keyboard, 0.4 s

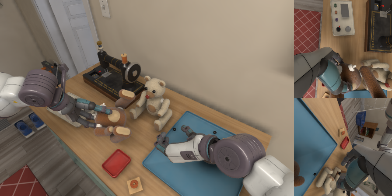R 67 515 353, -8 42 90, -89 37 -25, 53, tips 21 21 153, 30 95 155, 6 95 155. L -205 506 438, 82 56 8, 57 -79 -23, 68, tips 28 -14 153, 32 -104 155, 4 -101 154. Base. Camera 678, -4 69 73, 100 6 0

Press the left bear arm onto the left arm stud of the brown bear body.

R> d58 f9 w4 k9 e17 j12 L> d19 r2 s10 i9 e18 l3 x15
